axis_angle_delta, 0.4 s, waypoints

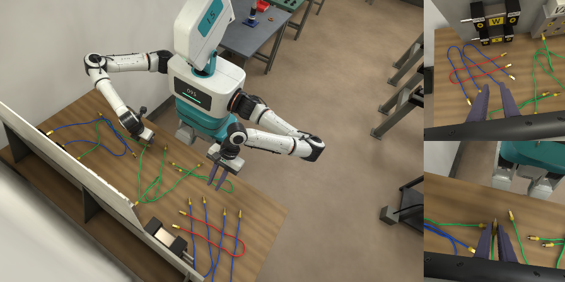R 331 -122 93, -32 -3 -95, -9 100 0, 15. L 400 301 240, 36 0 -93, 0 -100 0, 26. Base. Camera 767 444 1095, -51 -26 -82, -56 83 9

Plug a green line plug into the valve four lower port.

right position: 3.5 0.2 0.6; rotation: 0.00 0.00 -1.00 33.4; gripper: 0.0
left position: 0.0 0.0 0.0
base: 0.0 0.0 0.0
